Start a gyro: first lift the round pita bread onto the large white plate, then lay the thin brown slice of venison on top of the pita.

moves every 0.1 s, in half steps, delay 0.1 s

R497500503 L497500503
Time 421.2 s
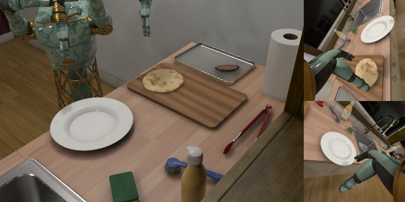C537 R409661553500600500512500401081t513490603i518589604m503590605e350623587 L486656589500600500488500599081t513510603i518411604m503411605e433616607

Lm500501500
Li498500500m500516499
Li496500500m500537488
Li496500500m501547468
Li497500500m502536463
Lm501517472
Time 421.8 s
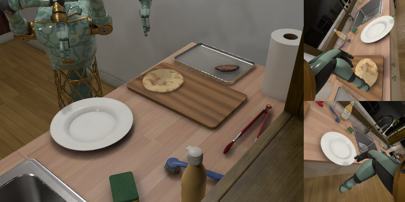C537 R409661553500600500512500401081t513490603i518589604m503590605e350623587 L486656589500600500488500599065t513510603i514411604m504454585e433616607

hold
Lm500502494
Lt500499500m500500496
R484500503 L501510502t500492501i499508501
R466500504 L504526501497498499500t500489498i500511497
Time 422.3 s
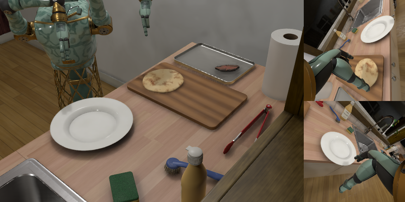C537 R409661553500600500512500401081t513490603i518589604m503590605e350623587 L486656589500600500488500599060t513510603i513411604m505464564e433616607

R445500505 L506542500493496498500t500486492i500514491
R430500505 L508552500493496498500t500487487i500512487
R422500505 L513558500493496498500t500490489i500510490
R416500505 L516564499493496498500t500492494i500507496
R414500506 L516570499493494498500t500496500m500500499
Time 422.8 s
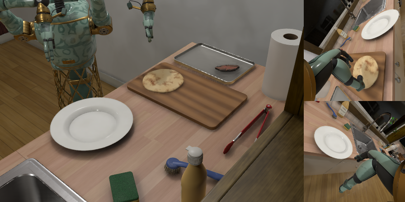C537 R394661554500600500512500401081t513490603i518589604m503590605e335623587 L489668588501600495485505599032t513491593i513431593m505463563e436617605

R416500507 L516572499491494499500t500499499i501504499
R418500507 L518570498491494499500t500496498i501504498
R420500506 L516566499493494498500t501489496i502510496m501500498
R426500504 L515558500493496498500t500497499i499500500m500500501
R434500504 L513552500493496498500t500497499i500503499m500501500
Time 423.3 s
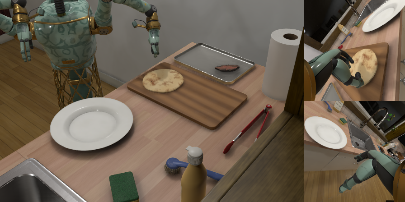C537 R369661555500600500512500401081t513490603i518589604m503590605e314628591 L495689587502599487480513597017t514482590i514441590m505463561e448620603

R443500505 L511548501495496497500t500504501i499495502m500500501
R451500505 L509542501495496497500
R459500504 L508534500
R468500504 L506530500497498499500t500501500i500499500
R480500502 L504520501497498499500
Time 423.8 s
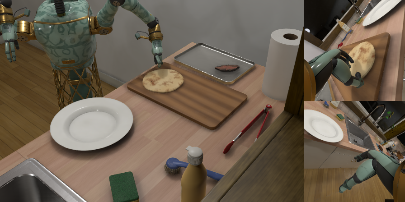C537 R357661555500600500512500401081t513490603i518589604m503590605e303635596 L498701586504598483477518596022t514484590i513437592m505463562e459625603

hold
R497500503
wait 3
L497500503
R497500503 L495498504
L497498503
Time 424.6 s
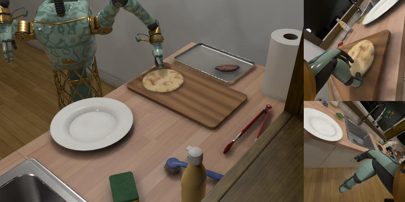C537 R354661555500600500512500401081t513490603i518589604m503590605e301636597 L499703586505598482477519595022t514485590i514437591m505463562e461626603

hold
hold
hold
L497504505
L497510505
L497512505
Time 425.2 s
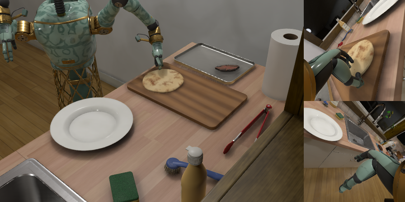C537 R354661555500600500512500401081t513490603i518589604m503590605e301636597 L498704586505598482477519595022t514485590i514437591m505463562e461626603

L497510505
L497510503
L497510503
R497500503 L497510503
L499510503
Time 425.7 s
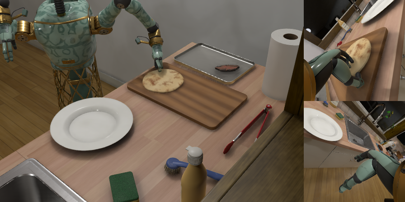C537 R354661555500600500512500401081t513490603i518589604m503590605e301636597 L498707587505598482477519595022t514485590i514437591m505463562e463628603

L499510503
L499510503
L499510503
L499498503
hold
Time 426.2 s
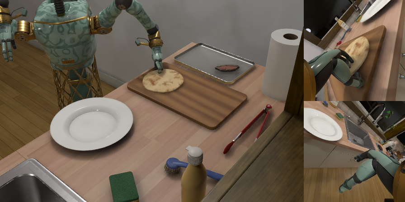C537 R353661556500600500512500401081t513490603i518589604m503590605e301636597 L498709587505598482477519595021t513483589i514437591m505463562e465629602

hold
hold
L499500503
hold
Lt500495500i500505500
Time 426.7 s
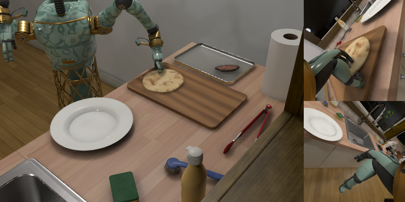C537 R354661555500600500512500401081t513490603i518589604m503590605e301636597 L498709587505598482477519595022t514484590i514437591m505463562e464629602

L499502503
L499504503i501505500
Li501505500
Li501505500
Lt501498500i500505500
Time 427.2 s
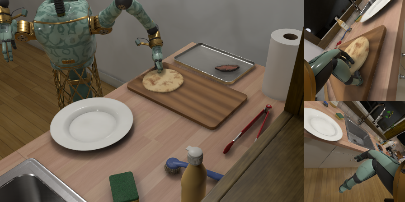C537 R354661555500600500512500401081t513490603i518589604m503590605e301636597 L498709587505598482477519595015t513480590i514442592m505463562e464629602

Lt501497501i500505500
Lt501496501i500505500
Li501505500
Lt501496500i501505500
Li501506500
Lt500497500i500506500
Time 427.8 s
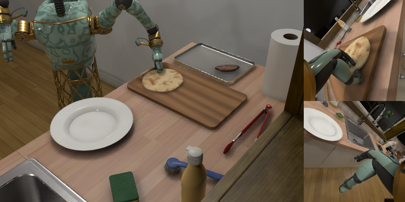C537 R354661555500600500512500401081t513490603i518589604m503590605e301636597 L498709587505598482477519595008t514476591i515448592m505463562e464629602

Lt500497500i500506499
Lt500497500i500500499
Lt500496500
Lt500496500
Lt500495500
Lt500495499
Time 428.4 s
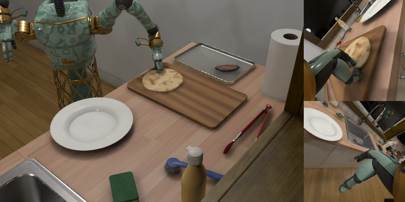C537 R354661555500600500512500401081t513490603i518589604m503590605e301636597 L498709587505598482477519595002t514471591i515450592m505463562e465629603

Lt500495499
hold
Lt500496500
hold
Lt500496500
Lt500495499
hold
Lt500499499
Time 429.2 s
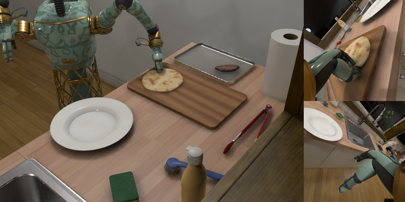C537 R354661555500600500512500401081t513490603i518589604m503590605e301636597 L498709587505598482477519595000t514464591i515449592m505463562e465629602

Lt501498498i501504498
Lt501495497i501507497m500500497
Lt501493496i501508496
hold
Lm500500497
Lt501495497
Lm500500497
Lm500500497
hold
Lm500500498
Lm500500498
Le505492515
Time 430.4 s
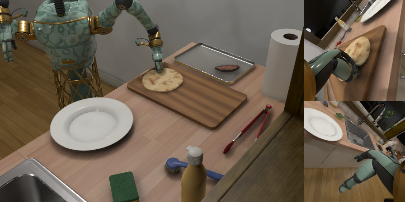C537 R354661555500600500512500401081t513490603i518589604m503590605e301636597 L498709587505598482477519595000t515463589i515450592m505463555e465629602

Lm500499498e509486529
L499498503
L498484501498502501500
L499470496
L499452490497504499500
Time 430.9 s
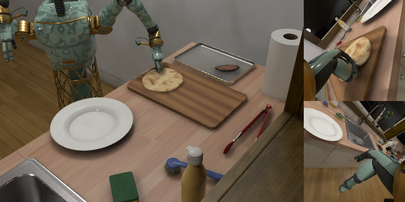C537 R354661555500600500512500401081t513490603i518589604m503590605e301636597 L498708587504598481477519595000t515463589i515450592m505462552e465626607

L497436484496504499500
L497422478494504500500
L496412474493506498500
L498406473493506498500
L497402470493504498500
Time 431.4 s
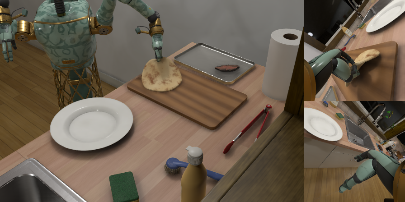C537 R354661555500600500512500401081t513490603i518589604m503590605e301636597 L498689581504597477481523595000t515463589i515450592m505462552e453619608

L494404466491504499500e457498484
L488412460492506500500
L475426445494508500500
L459440435494508500500
L445464429494508500500
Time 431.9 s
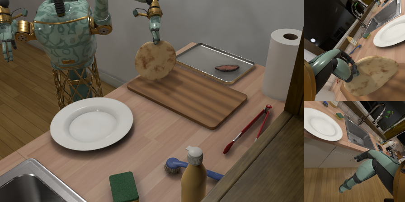C537 R354661555500600500512500401081t513490603i518589604m503590605e301636597 L496666571504596472486528595000t515463589i515451592m505462552e441617606

L437484425494508500500
L433494427494510500500
L433498427494510500500e461514483
L433502427494508502500e466514485
L436502428494508502500e477508493
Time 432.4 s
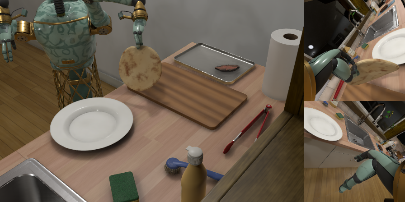C537 R354661555500600500512500401081t513490603i518589604m503590605e301636597 L480659550502595468494532594000t515463589i515451592m505462552e429620601

L436502428494510500500e490502501
L435500426494510500500e498500501
L435500426494508502500e507502496
L438500427494508502500e513506490
L441500430494510500500e518510484
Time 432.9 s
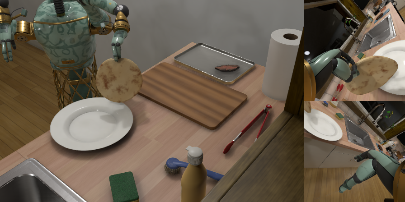C537 R353661555500600500512500401081t513490603i518589604m503590605e301636597 L459659525498593464502536593000t515463589i515451592m505462552e425621600

L444500436496508499500e519514475
L451500442496506499500e511522469
L457500449494506500500e508526466
L464500457494506502500e511526467
L470498465496506501500e509528470
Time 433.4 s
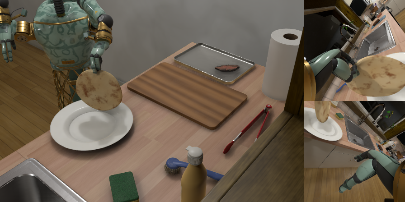C537 R353661555500600500512500401081t513490603i518589604m503590605e301636597 L445659508496592461509539592000t515463589i515451592m505462552e427625595

L477498474
L482500483498502501500
L492502494498502501500
L499500503
hold
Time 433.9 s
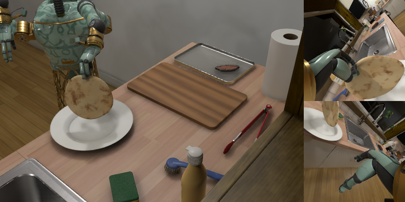C537 R353661555500600500512500401081t513490603i518589604m503590605e301636597 L437659499495591460512541591000t515463589i515451592m505462552e428630590

hold
hold
L504502505
L506502506
L506502506
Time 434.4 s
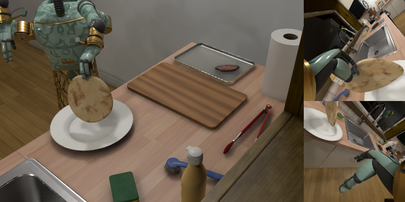C537 R353661555500600500512500401081t513490603i518589604m503590605e301636597 L437659499494591460512541590000t515463589i515451592m505462552e428630590

L506502506
hold
hold
hold
hold
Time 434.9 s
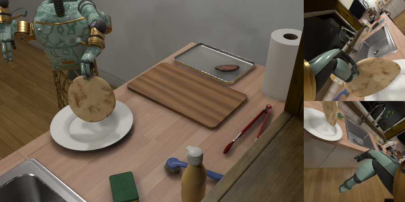C537 R353661555500600500512500401081t513490603i518589604m503590605e301636597 L438660499494591460512541590000t515463589i515451592m505462552e428630590

hold
L502500506
hold
L498506501
L491516490
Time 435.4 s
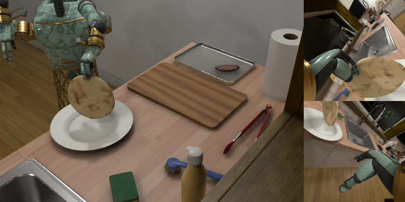C537 R353661555500600500512500401081t513490603i518589604m503590605e301636597 L438660499494591460512541590000t515463589i515451592m505462552e428630590

L485532486
L486550488502500499500
L489562499508498500500
L497568518512498498500e501512491
L503572530514500498500e508502498
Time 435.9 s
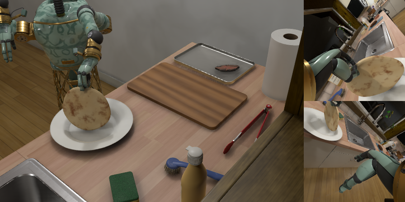C537 R353661555500600500512500401081t513490603i518589604m503590605e301636597 L434670495495593463512538592000t515463589i515451592m505462552e427635586

L506570540515502500500e506502498
L509570543515500500500e510500497
L507566544514500498500e518498498
L507562544514500498500e521498500
L507556542512500498500
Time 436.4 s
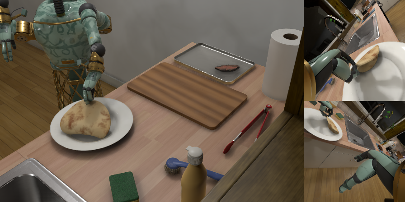C537 R353661555500600500512500401081t513490603i518589604m503590605e301636597 L435690505497597475513525596000t515463589i515451592m505462552e430633587

L506548538510500499500
L507542536508500500500
L506536532508500498500
L504528526506500498500
L503520518504500501500
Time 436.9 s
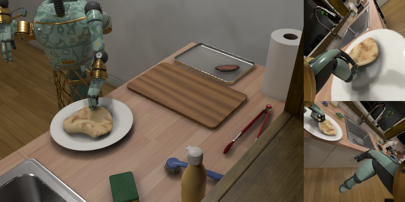C537 R353661555500600500512500401081t513490603i518589604m503590605e301636597 L436703514498599484513516598000t515463589i515451592m505462552e435632588

L504510511e494508494
hold
hold
hold
Lt501497498i501505497m500500501
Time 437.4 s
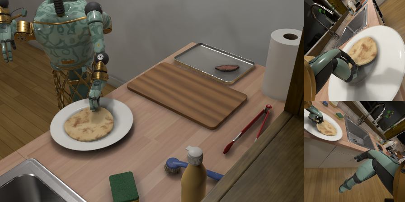C537 R353661555500600500512500401081t513490603i518589604m503590605e301636597 L437705516498599486513514598000t515463589i515451592m505462552e435632587

L502500506t500506501i500499499m500501504
Lt499514502i499492500m500500506
Lt499517501i499490500m500501509
Lt499514500i499491500
Lt500508500
Lt500503500
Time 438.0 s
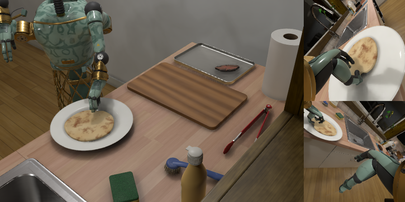C537 R353661555500600500512500401081t513490603i518589604m503590605e301636597 L437705516498599486513514598015t514480590i514441591m505463562e435632588

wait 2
L502500506
L502498508
L504496511
L509488514
L515476514499496498500
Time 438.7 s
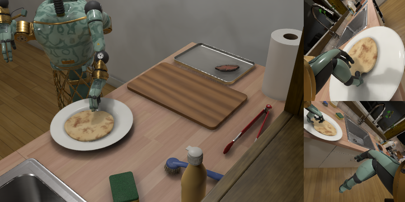C537 R353661555500600500512500401081t513490603i518589604m503590605e301636597 L437704517498599486513514598017t514481590i514440591m505463562e435631588

L532466522499492496500
L552460532497490497500
L569464541498488494500
L584476549498486494500
L590486554498484494500
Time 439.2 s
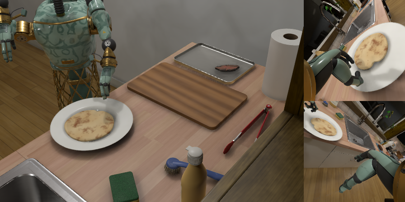C537 R353661555500600500512500401081t513490603i518589604m503590605e301636597 L450694524503599485505515599017t514481590i514440591m505463562e436624595

L593494555498484494500e549486531
L593498555498486492500e552490532
L591500558500486492500e544494528
L589500558500484494500
L588500554498484494500
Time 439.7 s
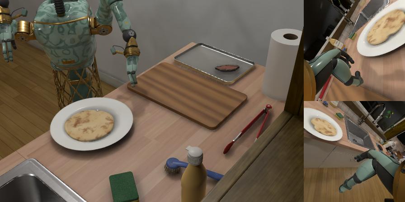C537 R354661555500600500512500401081t513490603i518589604m503590605e301636597 L476692539511598484491517598017t514481590i514440591m505463562e449620605

L588498554498484492500
L588498554500484492500
L590500554500484492500e519508500
L590502554498484492500e512512486
L587502552500484492500e517514486
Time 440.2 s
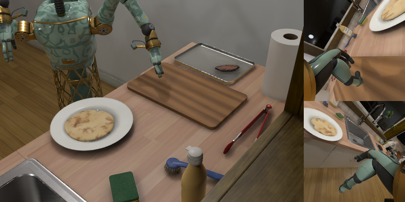C537 R354661555500600500512500401081t513490603i518589604m503590605e301636597 L502692554519597484478520595017t514481590i514440591m505463562e458620611

L587502552501484489500e526516496
L588504554500482487500e535520504
L588506554500482487500e538522507
L587508552502482487500e540526506
L587508552502482487500
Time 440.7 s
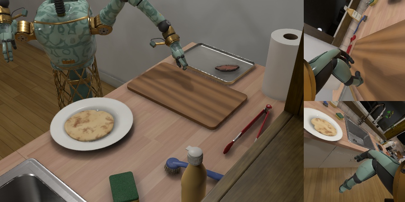C537 R354661555500600500512500401081t513490603i518589604m503590605e301636597 L527694569530595488465522591017t514481590i514440591m505463562e466624612

L587508552500482487500
L587508550500484485500
L587510550500484485500
L585512551500482487500
L582516550500482487500
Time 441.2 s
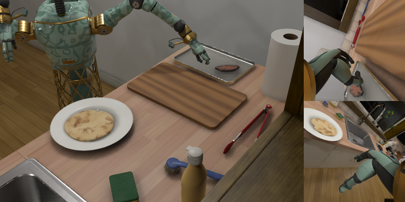C537 R354661555500600500512500401081t513490603i518589604m503590605e301636597 L552697584542591495454526585017t514481590i514440591m505463562e478634615

L577518547500484487500
L569518541501486489500
L559518534499488490500
L547516529499488490500
L535512525500490492500
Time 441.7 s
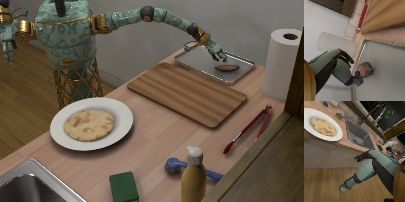C537 R354661555500600500512500401081t513490603i518589604m503590605e301636597 L571702595549587501446530579017t514481590i514440591m505463562e488651619

L522508516
L507502508499498498500
hold
hold
L492498502
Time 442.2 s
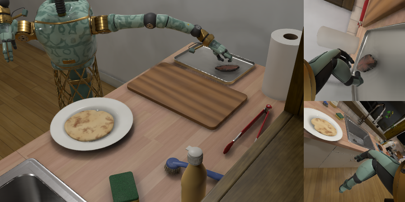C537 R354661555500600500512500401081t513490603i518589604m503590605e301637597 L577705598552585504443531576017t514481590i514440591m505463562e490660621

hold
L492500502
L492504500
L489506499
L487508500
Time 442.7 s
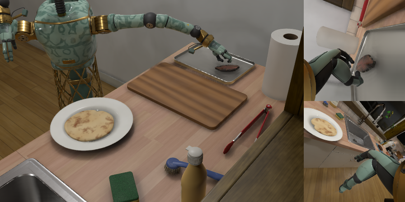C537 R354661555500600500512500401081t513490603i518589604m503590605e301636597 L577706598552585504443532576017t514481590i514440591m505463562e490660621

L487508500
L487506500
L487506500
L490508501
L492510502
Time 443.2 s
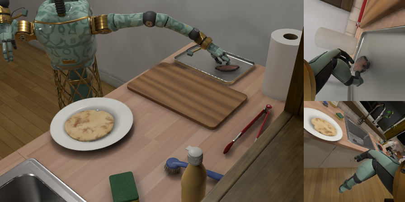C537 R354661555500600500512500401081t513490603i518589604m503590605e301636597 L575708597553585503444532576017t514481590i514440591m505463562e490658621

L493510504
L494508502
L494508502
L492510502
L493512504
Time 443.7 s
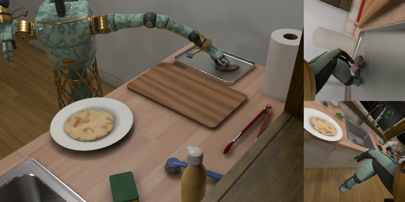C537 R354661555500600500512500401081t513490603i518589604m503590605e301636597 L575711597553585504444532576016t513481590i514440591m505463562e490659621

L497498503t502501501
hold
Lt503502501
hold
hold
Lt502502501
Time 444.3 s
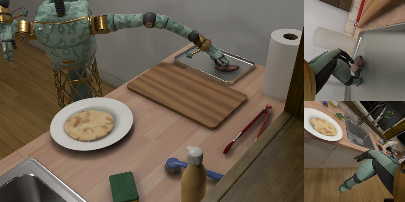C537 R354661555500600500512500401081t513490603i518589604m503590605e301636597 L575710597552585504444531576016t514481590i514440591m505463562e490659621

Lt501496500i500505500
L497502503
L497504503t501496500
Lt501497500i501505500
Li501505500
Lt501498500
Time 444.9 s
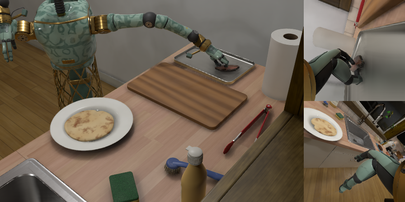C537 R354661555500600500512500401081t513490603i518589604m503590605e301636597 L574711597552585504444531576010t514477590i515445591m505463562e490660621

Lt501497500i500505500
Lt501497500i500505500
Lt501497500i500505500
L499500503t501497500i501505500
Lt501496500i501505500
